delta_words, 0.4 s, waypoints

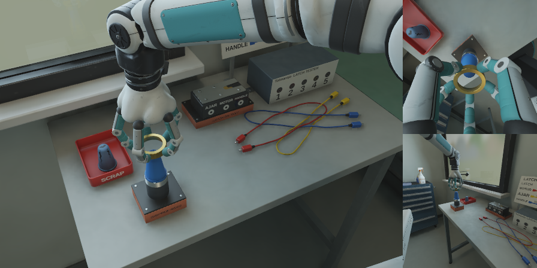R -99 512 516, 0 100 0, 38 0 -92, 52, tips 0 -34 146, 32 -10 145, 20 27 145, -20 28 146, -33 -11 146. Base. Camera 702, 0 69 73, 100 0 0

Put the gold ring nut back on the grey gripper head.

R left 1 down 42 away 1 tipaway 0 close 15t500526487i467508481m478473481r521470479l534513479 B500500500
